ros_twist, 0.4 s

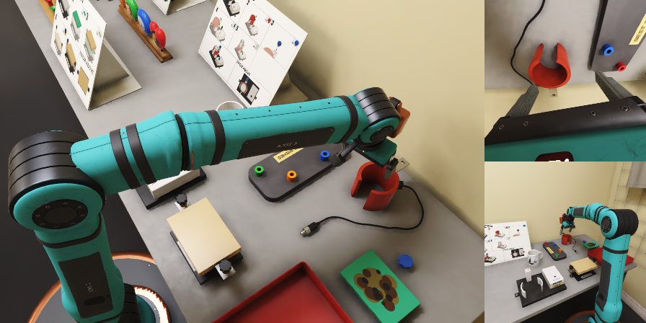R 773 77 141, 30 15 -94, -47 88 -1, 110. Camera 344 -358 867, 15 58 -80, 96 -29 -2

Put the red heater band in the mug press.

twist: {linear: {x: 0.049, y: -0.045, z: -0.046}, angular: {x: 0.03, y: 0.00, z: 0.03}}
gripper: {position: 0.110}
